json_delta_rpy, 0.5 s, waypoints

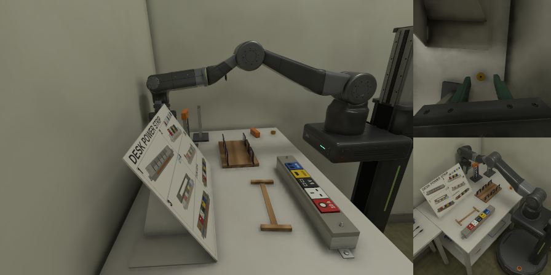R 817 -4 92, -4 29 -96, 99 13 0, 46. Base. Camera 651 807 418, -1 -93 -37, -100 3 -6

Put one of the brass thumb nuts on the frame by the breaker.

{"arm": {"position": {"x": -6.4, "y": 0.5, "z": -74.9}}, "base": {"forward": 0.0, "left": -0.1, "turn_left": 0.0}}
